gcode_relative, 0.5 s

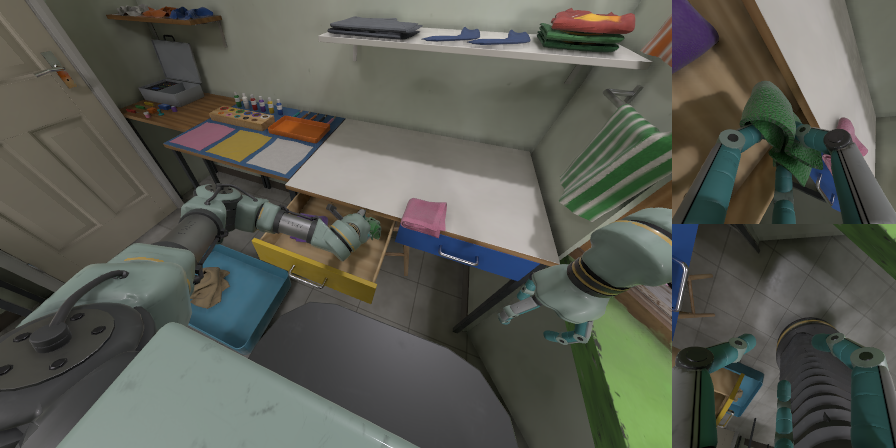R 393 -266 860, 0 0 -100, -100 0 0, 72, tips 0 -44 146, 38 22 147, -38 22 147. L 584 136 771, 81 -1 -59, 59 -1 81, 9, tips 0 14 147, 11 -7 145, -9 -6 147. Base. Head 22 48. Camera 99 29 1321, 62 25 -75, 37 -93 0

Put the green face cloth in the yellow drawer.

T1 G91 G1 X0.0 Y0.0 Z0.0 A0.0 B0.0 C0.0 S71.9
T2 G91 G1 X-0.4 Y0.2 Z-4.4 A0.2 B-0.2 C0.0 S9.1
